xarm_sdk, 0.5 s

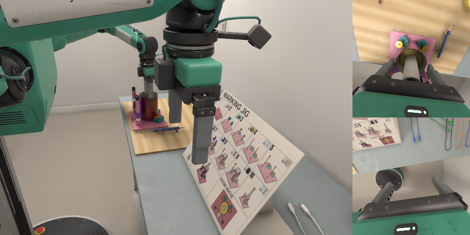R 424 -549 384, 0 0 -100, 0 -100 0, 110. L 504 232 158, -1 0 -100, -1 -100 0, 91. Base. Camera 313 -871 579, 26 86 -44, 96 -27 2
right.set_servo_cartesian([424.4, -548.8, 384.2, -179.9, 0.1, 0.0])
right.set_gripper_position(850)
left.set_servo_cartesian([503.7, 231.7, 158.1, 179.9, 0.3, -0.4])
left.set_gripper_position(704)
base.move(0.0, 0.0, 0.0)

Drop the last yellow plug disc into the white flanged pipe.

right.set_servo_cartesian([424.4, -548.7, 384.3, -179.9, 0.0, 0.0])
left.set_servo_cartesian([503.8, 231.4, 169.9, 179.9, 0.1, -0.4])
left.set_gripper_position(703)
base.move(0.0, 0.1, 0.0)
